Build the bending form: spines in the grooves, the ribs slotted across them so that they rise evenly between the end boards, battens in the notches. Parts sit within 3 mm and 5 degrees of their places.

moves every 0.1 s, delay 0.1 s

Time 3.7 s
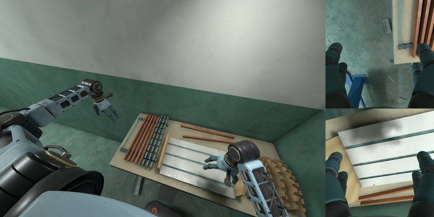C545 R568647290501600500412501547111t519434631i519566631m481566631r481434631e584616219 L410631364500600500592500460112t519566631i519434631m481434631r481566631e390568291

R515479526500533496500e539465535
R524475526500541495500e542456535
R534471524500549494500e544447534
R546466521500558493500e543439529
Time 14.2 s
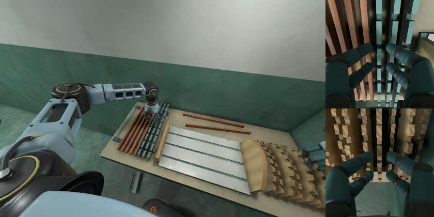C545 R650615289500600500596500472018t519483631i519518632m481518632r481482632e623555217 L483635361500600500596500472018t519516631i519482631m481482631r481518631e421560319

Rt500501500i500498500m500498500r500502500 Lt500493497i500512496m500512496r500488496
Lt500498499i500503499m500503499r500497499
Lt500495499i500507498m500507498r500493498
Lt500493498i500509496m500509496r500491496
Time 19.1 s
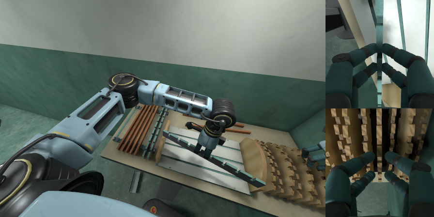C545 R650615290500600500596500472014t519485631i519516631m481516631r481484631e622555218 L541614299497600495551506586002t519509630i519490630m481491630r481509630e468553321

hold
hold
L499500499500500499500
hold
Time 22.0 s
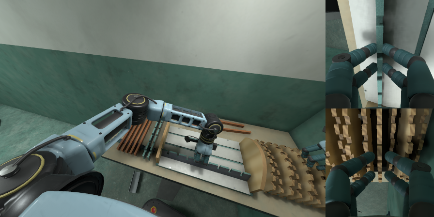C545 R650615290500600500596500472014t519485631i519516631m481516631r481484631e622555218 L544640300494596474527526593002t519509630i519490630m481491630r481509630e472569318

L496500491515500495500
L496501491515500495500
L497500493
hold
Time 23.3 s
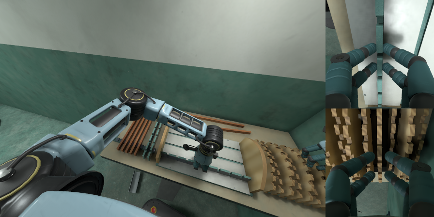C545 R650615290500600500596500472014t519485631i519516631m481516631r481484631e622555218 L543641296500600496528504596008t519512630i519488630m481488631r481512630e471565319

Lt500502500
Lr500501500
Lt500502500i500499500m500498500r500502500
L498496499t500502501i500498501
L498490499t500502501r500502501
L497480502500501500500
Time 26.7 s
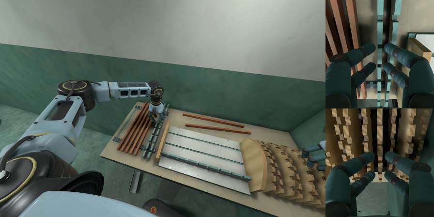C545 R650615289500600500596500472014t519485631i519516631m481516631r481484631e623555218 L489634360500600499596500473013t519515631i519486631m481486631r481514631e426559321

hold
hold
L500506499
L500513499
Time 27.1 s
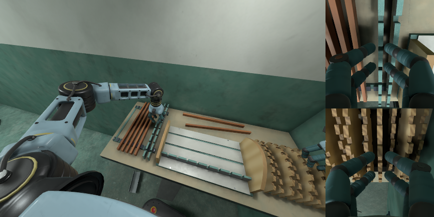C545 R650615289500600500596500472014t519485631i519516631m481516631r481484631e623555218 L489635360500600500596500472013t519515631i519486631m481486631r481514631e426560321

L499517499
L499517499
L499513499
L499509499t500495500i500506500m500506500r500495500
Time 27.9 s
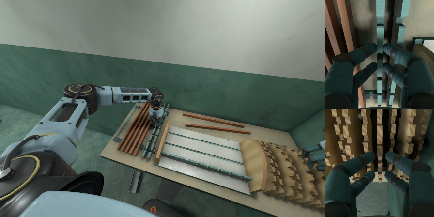C545 R650615289500600500596500472014t519485631i519516631m481516631r481484631e623555218 L489642360500600500596500472006t519511632i519489632m481489632r481512632e427562321

L499492499t500482490i500527483m500527483r500473484
L499484499t500477487i500534477m500534477r500466477
L500471498
L502459497500499500500e496482500
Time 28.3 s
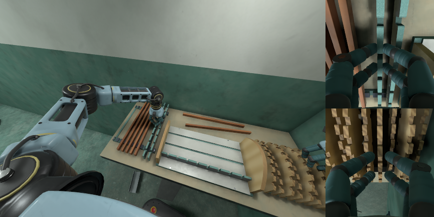C545 R650615289500600500596500472014t519485631i519516631m481516631r481484631e623555217 L489640359500600500596500472003t519510630i519491630m481491631r481510631e427561321

L507446493500495500500r500468478e498476501
L514439489500490500500
L523441482500484500500
L530449476499480501500
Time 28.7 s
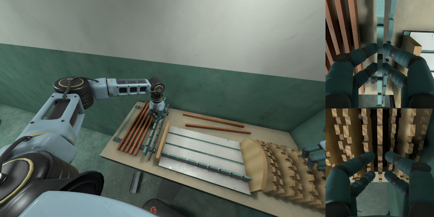C545 R650615289500600500596500472014t519485631i519516631m481516631r481484631e623555218 L491624358500600500597500477002t519510630i519491630m481491631r481510630e425555321

L534462472499477501500
L536473471499475501500
L537483470499475501500
L537489470499475500500
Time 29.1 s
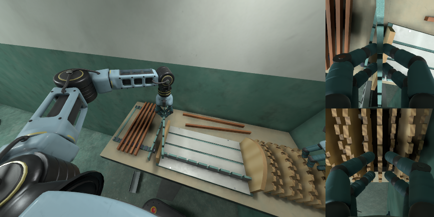C545 R650615289500600500596500472014t519485631i519516631m481516631r481484631e623555218 L502610350500600500600500501002t519510630i519491630m481491631r481510630e430549322

L537494470499475500500
L537497470499474500500
L537500470499474501500
L537502470499475501500
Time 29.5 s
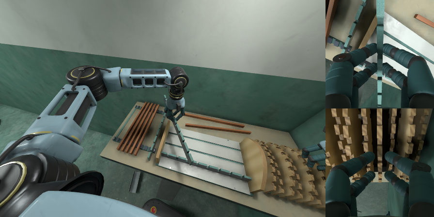C545 R650615289500600500596500472014t519485631i519516631m481516631r481484631e623555218 L514608341499600499596501529002t519510630i519491630m481491631r481510630e440548324

L537503470499475501500
L537503470499475500500
L536503470499475500500e537498496
L536504470499474500500
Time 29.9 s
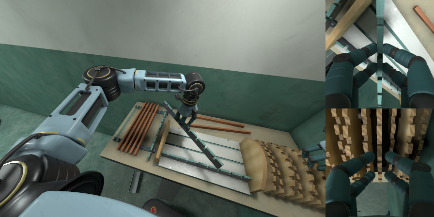C545 R650615289500600500596500472014t519485631i519516631m481516631r481484631e622555218 L528609330498600497582503558002t519510630i519491630m481491631r481510630e454548323

L536504470499474501500
L536505471500475501500
L533508473500477501500
L529513476500480500500
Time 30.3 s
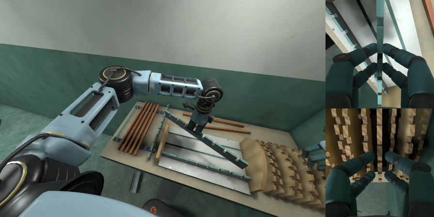C545 R650615289500600500596500472014t519485631i519516631m481516631r481484631e622555218 L541611321497600496562505579002t519510630i519491630m481491631r481510630e467548321

L520516482500485500500
L512517488500491500500
L505512494
hold
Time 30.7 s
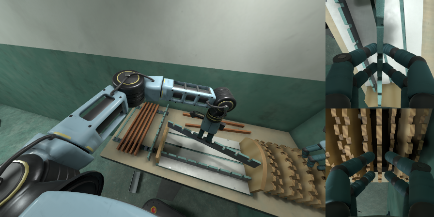C545 R650615290500600500596500472014t519485631i519516631m481516631r481484631e622555218 L547615316497600496548505587002t519510630i519491630m481491631r481510630e472550319

L499502499t500479489
hold
L498500500500500499500
hold
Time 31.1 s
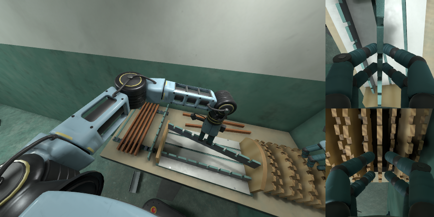C545 R650615290500600500596500472014t519485631i519516631m481516631r481484631e622555218 L548617315497600496547505588002t519510630i519491630m481491631r481510630e473551319

hold
hold
hold
L499501498500500499500
L499505497501499498500
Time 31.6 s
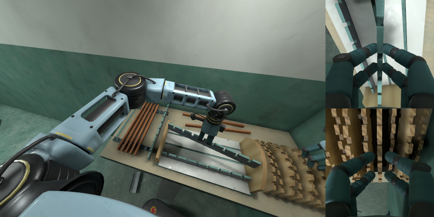C545 R650615290500600500596500472014t519485631i519516631m481516631r481484631e622555218 L548617315498600496547505588002t519510630i519491630m481491631r481510630e473551319

L499511497500497499500
L499516498499495500500
L499517500497493502500
L499516500495491502500
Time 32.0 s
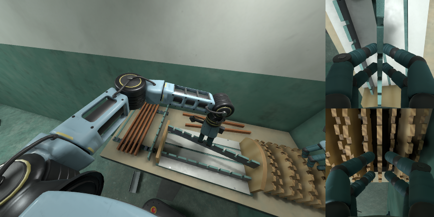C545 R650615290500600500596500472014t519485631i519516631m481516631r481484631e622555218 L548620315499600496545504589002t519510630i519491630m481491631r481510630e473553319

L498514500494489502500
L498514500494488502500
L499518502490489504500
L500523505485492505500
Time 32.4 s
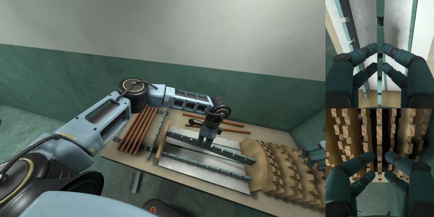C545 R650615290500600500596500472014t519485631i519516631m481516631r481484631e622555218 L548626315497599489535511593002t519510630i519491630m481491631r481510630e474556318

L501527506481495506500
L500529507481497506500
L500525505485499504500
L499519502491500502500
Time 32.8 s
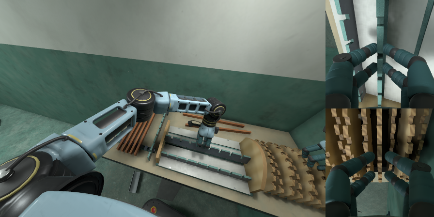C545 R650615289500600500596500472014t519485631i519516631m481516631r481484631e622555218 L549635317491594468526533591002t519510630i519491630m481491631r481510630e482567313

L498512501
L498507501499500500500
L499503503
L500501504503500499500
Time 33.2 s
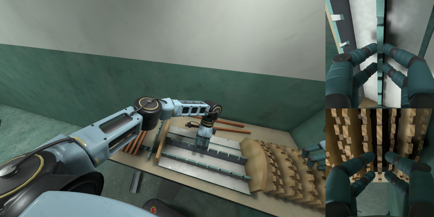C545 R650615289500600500596500472014t519485631i519516631m481516631r481484631e622555218 L549639317490592463526538589002t519510630i519491630m481491631r481510630e484569311

L500500502507500498500
L498500498511500497500
L497499495513500496500
L496500494515500495500
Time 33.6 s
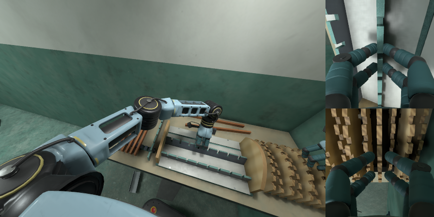C545 R650615290500600500596500472014t519485631i519516631m481516631r481484631e622555218 L549640318491594468526533591002t519510630i519491630m481491630r481510630e483568312

L496500492515500495500
L496500491515500495500
L496501490515500495500
L496501491514500495500
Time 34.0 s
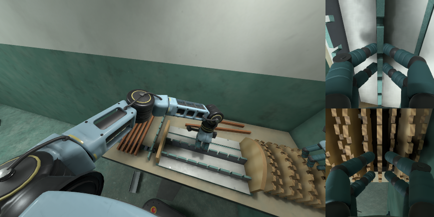C545 R650615290500600500596500472014t519485631i519516631m481516631r481484631e622555218 L548640316496599484527516595002t519510630i519491630m481491630r481510630e477565316

L496500492510500496500
L497500495
hold
hold
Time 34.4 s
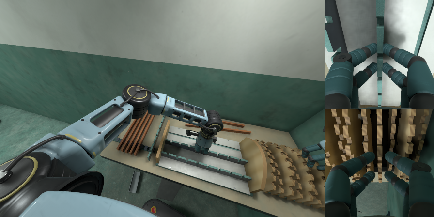C545 R650615290500600500596500472014t519485631i519516631m481516631r481484631e622555218 L548641314500600497528503596002t519510630i519491630m481491630r481510630e474562318

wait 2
L498499499t500485493i500526485m500526485r500474485
Lt500495498i500509496m500509496r500490496
Lt500501500i500499500m500499500r500501500
Lt500503500i500497500m500497500r500503500
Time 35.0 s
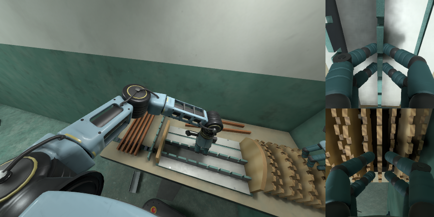C545 R650615290500600500596500472014t519485631i519516631m481516631r481484631e622555218 L548640314500600497528503596004t519510630i519490631m481490631r481510631e474561318

Lt500503500i500497500m500497500r500504500
hold
hold
Lt500501500
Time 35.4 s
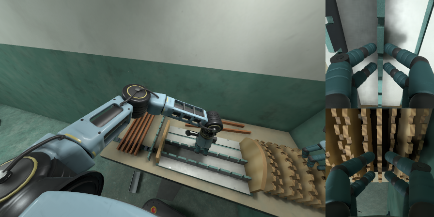C545 R650615290500600500596500472014t519485631i519516631m481516631r481484631e622555218 L548641314500600497528503596010t519513630i519487631m481487631r481514631e474561318

L499498500
L499493500i500498500m500498500
L498486501t500501500m500497500r500501500
L494478505500504500500t500501501i500498500
L489473510500509500500t500501501i500498500
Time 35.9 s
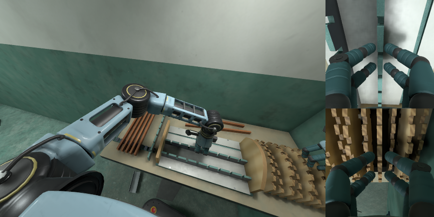C545 R650615290500600500596500472014t519485631i519516631m481516631r481484631e622555218 L548639314501600497528503596012t519514630i519486631m481486631r481515631e474561318

L482475518500515500500t500501501r500501500
L477480524500520500500t500501500
L474487528500523500500
L473491529500524500500
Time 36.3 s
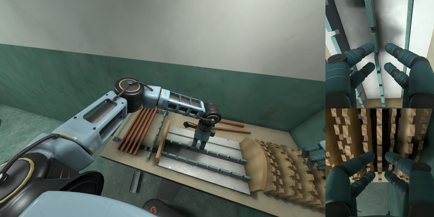C545 R650615290499600500596500472014t519485631i519516631m481516631r481484631e622555218 L543631319500600497541503591015t519516631i519484631m481484631r481516631e469557321

L473493529500524500500
L472494529501524500500
L472494530501524500500
L472494530501525500500
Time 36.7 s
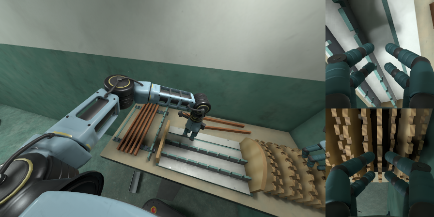C545 R650615289500600500596500472014t519485631i519516631m481516631r481484631e622555218 L534628330500600497566502575016t519516631i519484631m481484631r481516631e459555323

L473494530500525500500
L473494530500525499500
L473494529501524499500
L472494529501524499500
